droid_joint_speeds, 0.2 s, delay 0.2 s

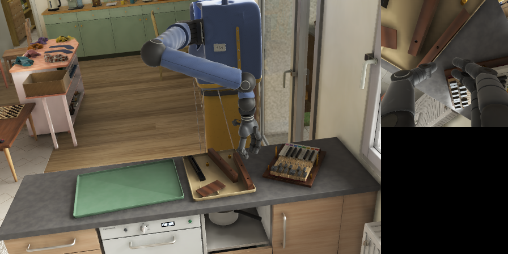R joints 98 19 -110 100 -69 7 36, 722 21 127, -5 4 -100, -70 71 7, 34, tips 0 -29 177, 15 28 178, -15 28 178. Torso joints 856. Base. Camera 2379 -223 1131, -89 -1 -45, 3 100 -8

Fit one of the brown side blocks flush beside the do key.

[-0.08, 0.16, 0.05, 0.14, -0.01, -0.18, 1.08, 0.77, 0.000, 0.000, 0.000, 0.000, 0.000, 0.000, 0.000, 0.000, 0.000, -0.016, 0.000, 0.000, 0.00]
